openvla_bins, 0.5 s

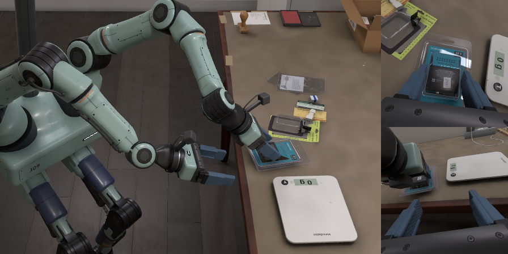R 86 102 1421, 92 17 35, 18 62 -77, 86. L 216 54 1520, 66 49 57, 21 61 -76, 62. Camera 1034, 2 -78 -63

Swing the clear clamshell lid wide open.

128 128 128 128 128 128 233 123 129 127 128 131 130 158
